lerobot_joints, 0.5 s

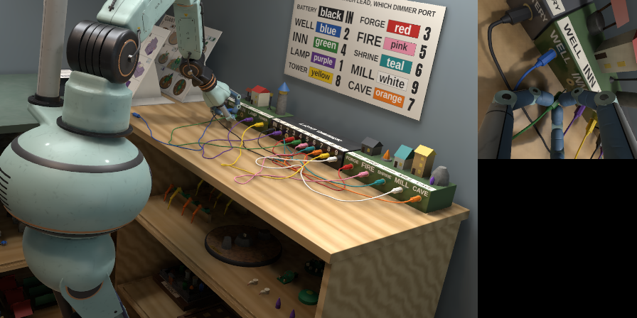R joints -39 51 95 74 -29 14, 572 345 29, 70 1 -72, 38 -85 36, 11, tips 0 -15 132, 10 5 132, -12 7 132. Torso joints 311. Base. Camera -437 -1158 539, 54 77 -34, 84 -54 11
{"j1.pos": -39.5, "j2.pos": 51.4, "j3.pos": 95.2, "j4.pos": 74.3, "j5.pos": -29.4, "j6.pos": 14.4, "grip.pos": 7, "thumb_x.pos": 0.0, "thumb_y.pos": -14.7, "thumb_z.pos": 131.7, "index_x.pos": 10.0, "index_y.pos": 5.3, "index_z.pos": 132.3, "middle_x.pos": -12.2, "middle_y.pos": 6.8, "middle_z.pos": 132.1, "t1.pos": 311.3, "forward.pos": 0.0, "left.pos": 0.0, "turn_left.pos": 0.0}

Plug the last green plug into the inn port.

{"j1.pos": -38.8, "j2.pos": 51.6, "j3.pos": 94.2, "j4.pos": 73.2, "j5.pos": -28.0, "j6.pos": 13.4, "grip.pos": 0, "thumb_x.pos": 0.0, "thumb_y.pos": -11.1, "thumb_z.pos": 129.3, "index_x.pos": 9.6, "index_y.pos": 5.2, "index_z.pos": 132.0, "middle_x.pos": -9.1, "middle_y.pos": 2.3, "middle_z.pos": 129.0, "t1.pos": 311.3, "forward.pos": 0.0, "left.pos": 0.0, "turn_left.pos": 0.0}
